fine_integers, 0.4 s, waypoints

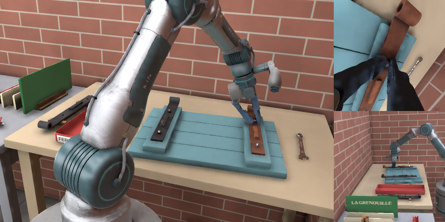R 581 -324 57, 7 -38 -92, 18 -90 39, 10. Base. Camera -460 -280 518, 88 23 -41, 27 -96 4
58090,-32412,5736,27329,2649,492,1038,0,0,0

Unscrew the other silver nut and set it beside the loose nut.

58233,-32357,5290,26410,8071,1614,1016,3,-39,0
